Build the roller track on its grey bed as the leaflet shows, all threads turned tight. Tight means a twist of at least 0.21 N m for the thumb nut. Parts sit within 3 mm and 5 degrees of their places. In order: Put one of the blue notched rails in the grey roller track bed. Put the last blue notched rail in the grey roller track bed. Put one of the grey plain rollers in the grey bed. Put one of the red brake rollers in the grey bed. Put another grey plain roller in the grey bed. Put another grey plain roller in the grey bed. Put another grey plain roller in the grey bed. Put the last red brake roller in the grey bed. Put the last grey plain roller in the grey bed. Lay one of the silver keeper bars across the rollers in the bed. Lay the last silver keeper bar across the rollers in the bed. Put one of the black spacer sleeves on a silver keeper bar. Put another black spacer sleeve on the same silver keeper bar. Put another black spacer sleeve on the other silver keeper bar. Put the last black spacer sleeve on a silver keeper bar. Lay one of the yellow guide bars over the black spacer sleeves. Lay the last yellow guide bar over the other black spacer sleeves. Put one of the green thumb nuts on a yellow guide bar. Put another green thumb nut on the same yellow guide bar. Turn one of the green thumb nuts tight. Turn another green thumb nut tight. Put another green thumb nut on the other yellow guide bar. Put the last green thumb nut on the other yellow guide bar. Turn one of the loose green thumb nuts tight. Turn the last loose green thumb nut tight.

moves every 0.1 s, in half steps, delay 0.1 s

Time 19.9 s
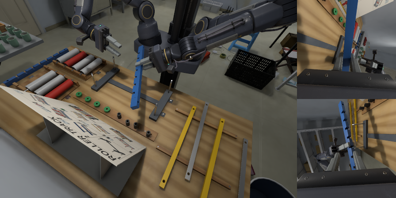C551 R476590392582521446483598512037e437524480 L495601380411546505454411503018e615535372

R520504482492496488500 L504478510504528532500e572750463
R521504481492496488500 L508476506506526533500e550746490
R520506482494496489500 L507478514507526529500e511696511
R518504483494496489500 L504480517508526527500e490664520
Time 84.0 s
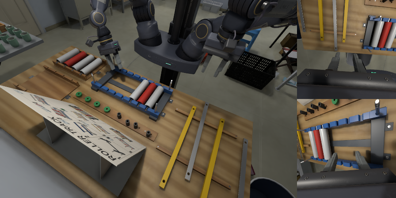C551 R466618398532588465422546543050e464507465 L564582351499600500413499548036e634532386

R408488555515496515500
R408500555518498518500
R407510557520498519500
R409520558523498523500
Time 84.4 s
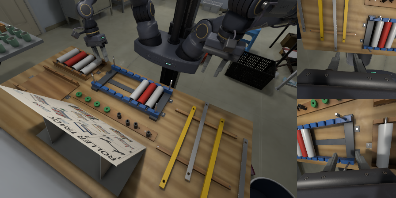C551 R446617410522594476417531546050e465505469 L564582351499600500413499548036e634532386

R410528556526498526500
R423532550528498527500
R441532538525498523500
R467534523517498516500
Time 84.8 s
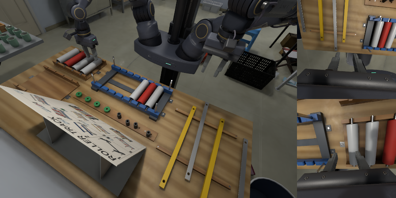C551 R428623421505600495413507549050e464507463 L564582351499600500413500548036e634532386

R488532508
R498522504
R501508503499500502500
hold
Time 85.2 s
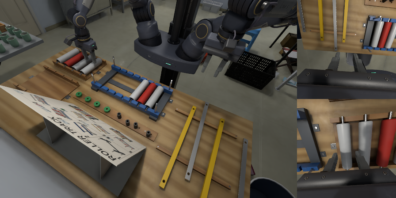C551 R425629423501600500412501548050e463510457 L564582351499600500413500548036e634532386

hold
R500498500
hold
R502506501
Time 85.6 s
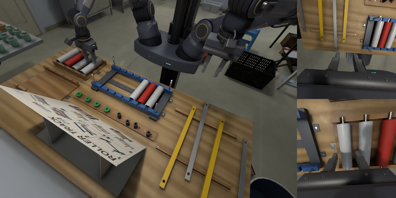C551 R425628423500600500412500548050e463510457 L564582351499600500413500548036e634532386

R502522501
R502530501
R502530501
R501528503
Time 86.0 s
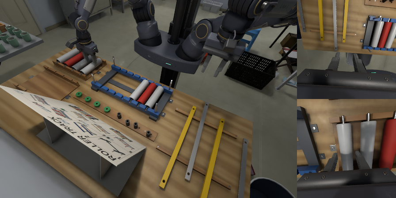C551 R426633423500600500412500548050e462512455 L564582351499600500413500548036e634532386

R501526503e495516481
R501518503
hold
R499500502
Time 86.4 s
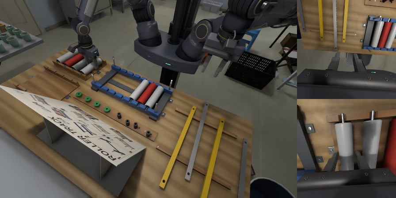C551 R426638423500600500412500548050e461515451 L564582351499600500413499548036e634532386

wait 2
R501498503500500500460
R501498503500500500460
R500498500500500500460
R500500500
hold
R501500503498500499463
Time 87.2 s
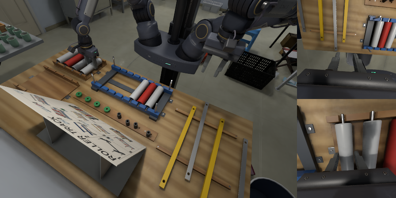C551 R426638423500600500412500548037e460515451 L564582351499600500413500548036e634532386

hold
hold
hold
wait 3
R502474501
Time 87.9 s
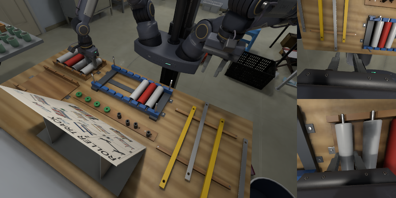C551 R426638423501600500412501548037e460515452 L564582351499600500413499548036e634532386

R509448495498500499500
R530432484496500494500
R551428471494500489500
R565428462493500486500
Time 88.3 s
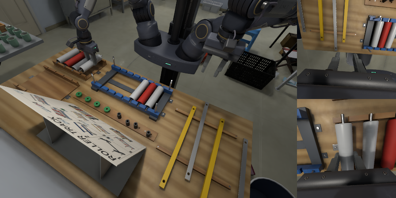C551 R428629421502600498412503548037e464511456 L564582351499600500413500548036e634532386

R570430455492500484500
R575434455491500481500
R578440452489500480500
R582452449489500478500
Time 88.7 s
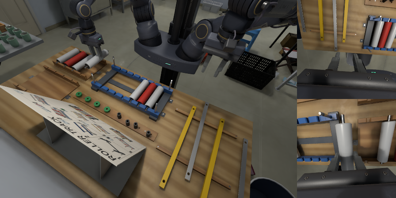C551 R443615412514599493414516548037e469505464 L564582351500600500413500548036e634532386

R585468446488500478500
R588492445486500477500
R588514445487500475500
R582530447488500478500e493518454
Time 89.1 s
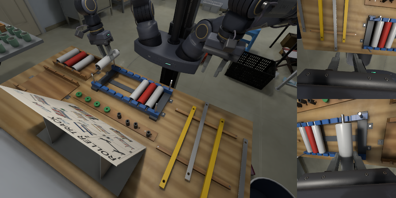C551 R461608400530594484418534545037e471504465 L564582351499600500413500548036e634532386

R582538449489500480500
R583542450489500480500
R578544452489500480500
R564544461491500485500
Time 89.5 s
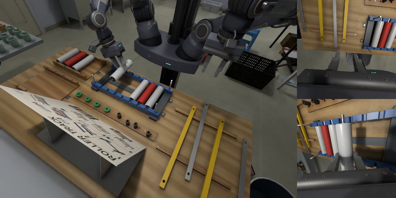C551 R480616388544587477424550542037e469509455 L564582351499600500413499548036e634532386

R546542473494500489500
R522538488496500494500
R507534499
R499518502
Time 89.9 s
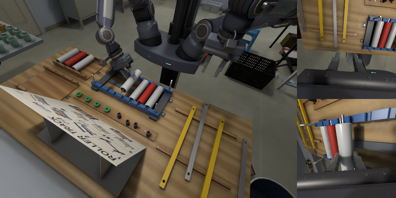C551 R490625381551581473429558539037e465516446 L564582351499600500413499548036e634532386

hold
hold
R498498504
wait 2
R499518502497502501500
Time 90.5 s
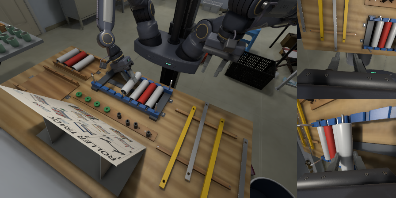C551 R490627381551581473429558539037e464517445 L564582351499600500413499548036e634532386

R501536503495504502500
R504538502
R502528501
R502514501
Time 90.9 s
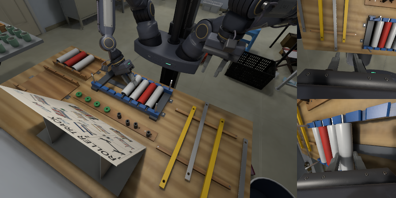C551 R490633381550581470429558539037e461520443 L564582351499600500413499548036e634532386

hold
hold
R499498502500500500510
hold
hold
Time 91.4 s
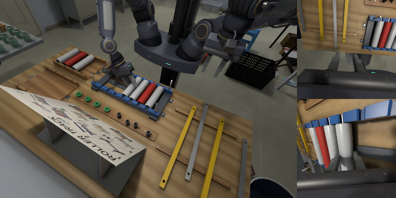C551 R490636381550581470429558539037e460522441 L564582351499600500413499548036e634532386

hold
hold
hold
R487480512
R469460522
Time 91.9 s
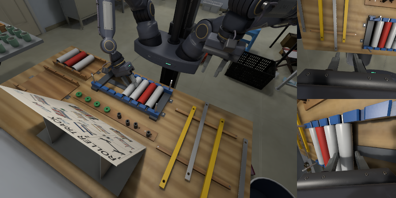C551 R490635381550581470429558539047e460522441 L564582351499600500413499548036e634532386

R447456534501500503503
R430462545504500506500e507468542
R418468551505500509500
R413470553505500509500
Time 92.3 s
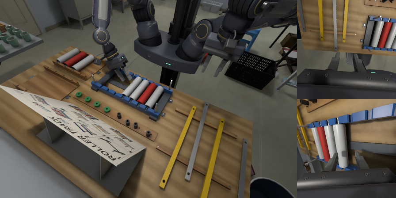C551 R480627388548583471428556540047e461515450 L564582351499600500413499548036e634532386

R412474557507500509503
R412476557506500511500
R410478556507500514500
R410480556507498514500
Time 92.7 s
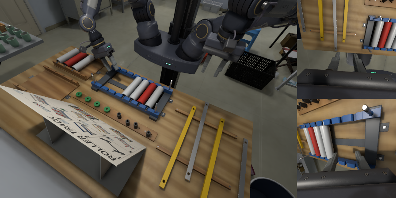C551 R461621400542587474424549542050e460511460 L564582351499600500413499548036e634532386

R408484560509498515500
R408490560511500515500
R408498560513500521500
R408506560514500523500e502502496
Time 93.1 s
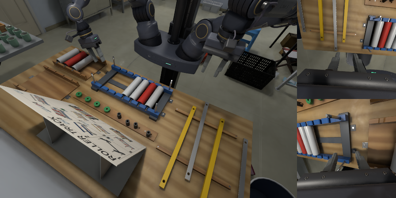C551 R441618412532593481419537545050e459509465 L564582351499600500413499548036e634532386

R407512563515500528500e500504489
R409518562517500531500
R422524552518500529500
R438530539515500526500
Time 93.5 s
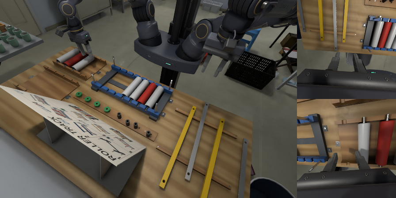C551 R421621425513599492414516548050e459510464 L564581351499600500413500548036e634532386

R464534524510500517500
R487534512
R498520504501500503500
hold
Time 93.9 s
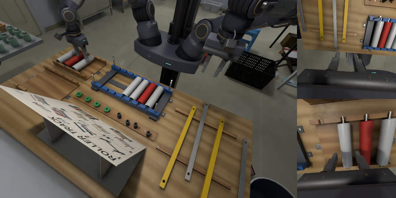C551 R412628431501600500413501549050e458513459 L564582351499600500413500548036e634532386

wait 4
R502500501
hold
hold
R502498501
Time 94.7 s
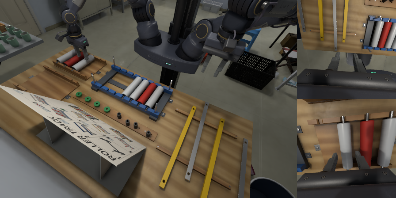C551 R412629431500600500413500549050e458513459 L564582351499600500413500548036e634532386

hold
R501500503
R499514502
R500528500
R500532500
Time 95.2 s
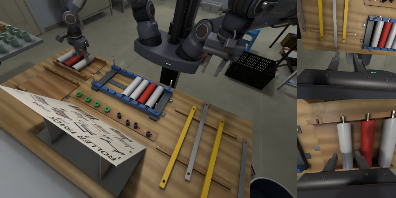C551 R412631431501600500413500549050e457513458 L564582351499600500413500548036e634532386

R502530501
R502524501
R501520503
R499512502
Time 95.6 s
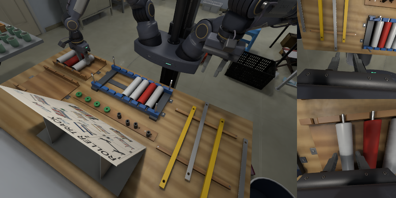C551 R412637430501600500413500549050e454517455 L564582351499600500413499548036e634532386

hold
hold
hold
R501498503499500502460
R501498503499500502460
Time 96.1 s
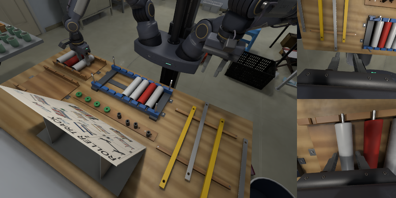C551 R412638430500600500413500549050e454518455 L564582351499600500413500548036e634532386

R501498503500500500460
hold
hold
R502500501500500500463
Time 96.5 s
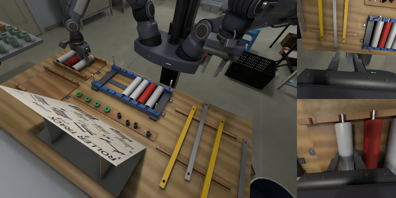C551 R412638430500600500413500549037e454517455 L564582351499600500413500548036e634532386

hold
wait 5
R504476500
R511450494499500497500
R534438480496500494500
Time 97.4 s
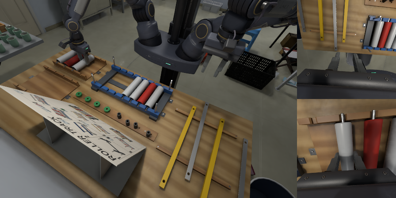C551 R412637430500600500413500549037e455517455 L564582351500600500413500548036e634532386

R559440466495500491500
R575444455493500491500
R580446453494500489500
R583450452493500486500
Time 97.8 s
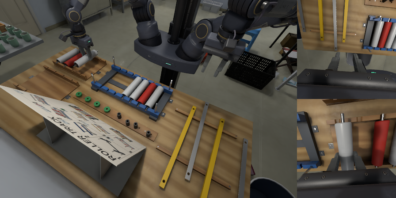C551 R423624423505600496413506549037e462509461 L564582351500600500413500548036e634532386

R583452452491500485500
R584454448490500483500e525486513
R587458447491498481500
R588466443488498478500
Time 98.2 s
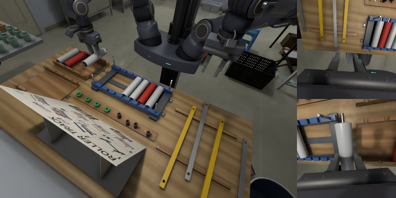C551 R441614412516598491414518548037e469505465 L564582351500600500413500548036e634532386

R588480445485500474500
R589502446485500472500
R588522445485500472500
R585538446485500474500
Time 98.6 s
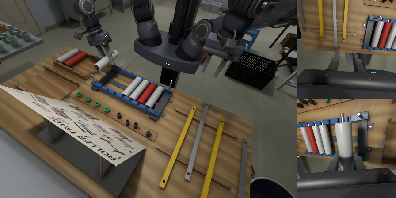C551 R461610400533593482419538545037e469505464 L564582351499600500413500548036e634532386

R578548452486500477500
R564554461489502480500
R544552473493502486500
R525546487494500493500
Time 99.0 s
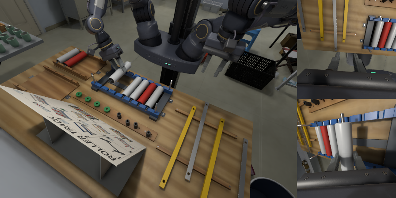C551 R477619389548583474427555540037e464511454 L564582351499600500413499548036e634532386

R507534499e488520476
R498518504
R497506503500500500500
hold
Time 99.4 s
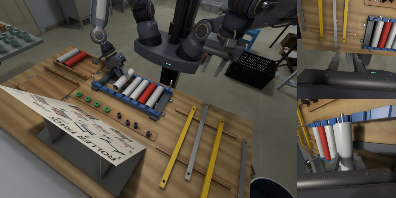C551 R480627387551581472429558539037e461516449 L564581351499600500413500548036e634532386

hold
hold
hold
R504518502
R506538500
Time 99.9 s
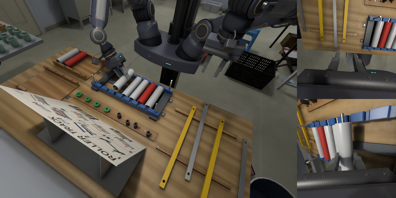C551 R480628387551581472429558539037e461516449 L564582351499600500413499548036e634532386

R504542500
R502530501
R501514503
hold
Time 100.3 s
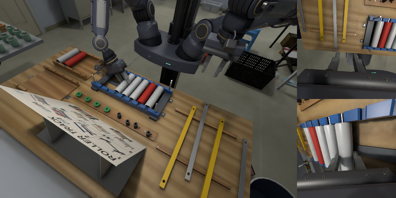C551 R481636387551581472429558539037e458521444 L564582351499600500413499548036e634532386

hold
hold
R499498502500500500510
hold
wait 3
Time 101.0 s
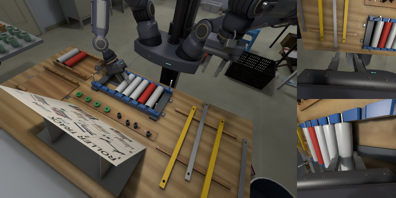C551 R481636387551581472429558539037e458521444 L564582351499600500413499548036e634532386

hold
hold
hold
R485478509
R467458521500500500503
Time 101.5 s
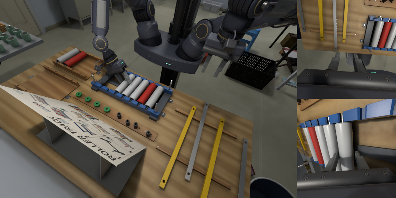C551 R481636387551581472429558539047e458521444 L564582351499600500413499548036e634532386

R444450535503500503500
R424454547503500508500
R411458554504500510500
R407464557506500511500
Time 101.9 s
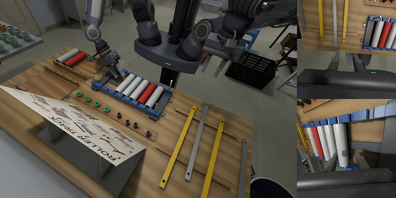C551 R470627393549583473427556540050e459515453 L564582351499600500413499548036e634532386

R407466559508500512500
R404468560508500512500e503486529
R404474560507500514500
R404478560507500514500
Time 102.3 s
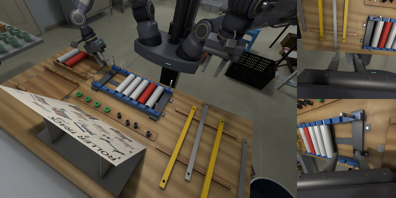C551 R450619406541588477423547543050e459511462 L564582351499600500413499548036e634532386

R403486562508500516500
R401494563511500520500
R403508562512500522500
R403518562513500525500
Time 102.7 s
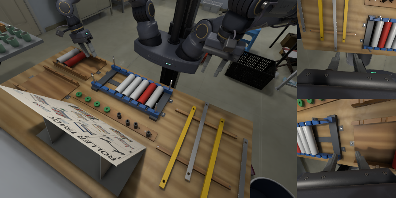C551 R428616419530594483418535546050e457510466 L564582351499600500413499548036e634532386

R402524564515500528500
R402524564516500528500
R414524556515500528500e490516476
R434526544512500522500
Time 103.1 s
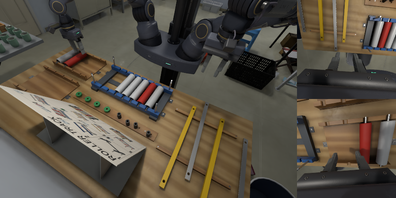C551 R407621432511599494413513548050e454513465 L564582351499600500413500548036e634532386

R461530527507500514500
R484534513503500508500
R498522504501500503500
R502508501
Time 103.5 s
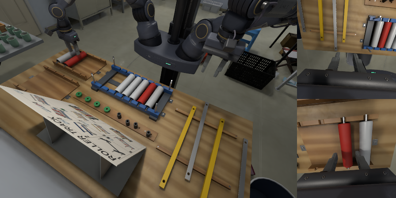C551 R398627439500600500413500548050e452516461 L564582351499600500413500548036e634532386

hold
R502498501
R502500501
R502512501
R500526500
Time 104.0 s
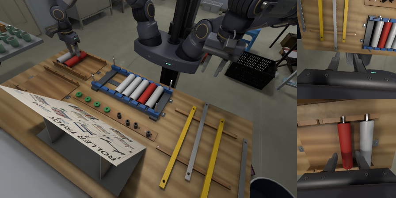C551 R398629438500600500413500549050e451517460 L564582351499600500413500548036e634532386

R500532500
R500530500
R501526503
R502522501
